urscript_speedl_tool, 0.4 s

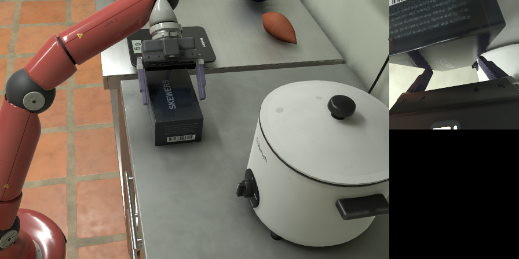R -2 609 719, 17 62 -76, 98 -1 21, 110. Camera 1584, 5 70 71, 100 -7 0

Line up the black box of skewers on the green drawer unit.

speedl(in_tool([-0.065, -0.092, -0.090, -0.28, -0.10, 0.36]), a=5)
rq_move(0)
